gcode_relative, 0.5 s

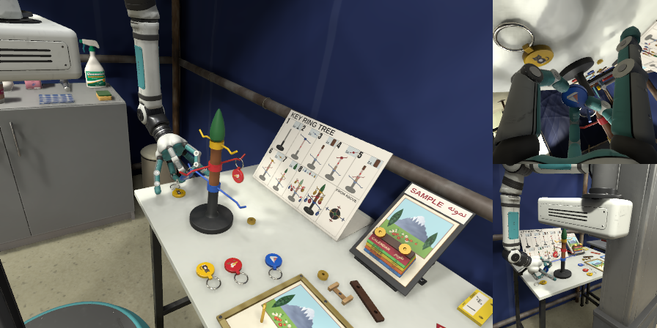R 434 -5 836, 5 -83 -56, 6 -55 83, 36, tips 0 -28 132, 99 -32 141, 16 20 132, -15 20 132, -90 -29 145. Base. Camera 35 -673 1291, 62 64 -45, 76 -64 11

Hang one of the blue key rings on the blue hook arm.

G91 G1 X-0.5 Y-0.6 Z-2.4 A0.0 B0.0 C0.0 S21.5
M100 (thumb) 0.0 -3.7 2.0
M100 (middle) 2.4 3.6 1.8
M100 (ring) -2.1 3.0 2.5
